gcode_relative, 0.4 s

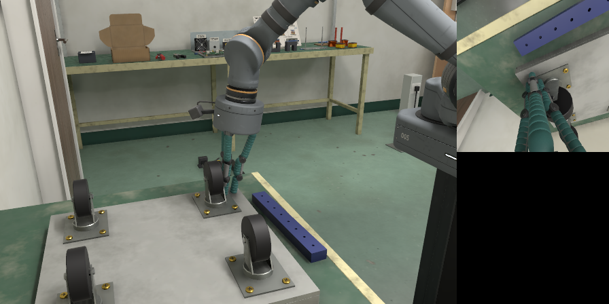R 534 -117 827, 15 -3 -99, -33 94 -8, 14. Base. Camera 754 651 1215, -26 -90 -36, -96 29 -2

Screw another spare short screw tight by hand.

G91 G1 X0.4 Y0.8 Z0.0 A0.1 B-0.2 C-2.4 S29.4
